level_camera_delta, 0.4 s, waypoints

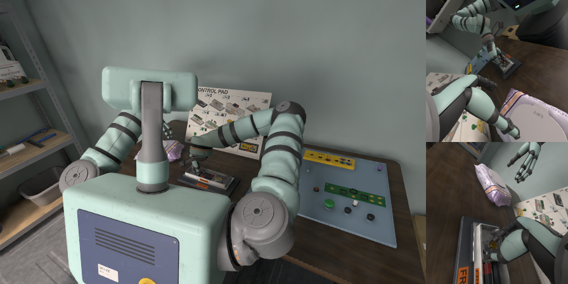R -118 554 697, 0 100 1, -34 -2 94, 9, tips 13 23 104, 13 52 105, 6 37 53. L -285 464 864, 0 100 0, -88 1 47, 81, tips 13 10 103, 18 -89 104, 3 -90 105. Base. Camera 1342, -5 52 85, 100 9 0

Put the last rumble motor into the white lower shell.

R499504501499500500491t501514496i503484494m500500500 L500500500 B500500500
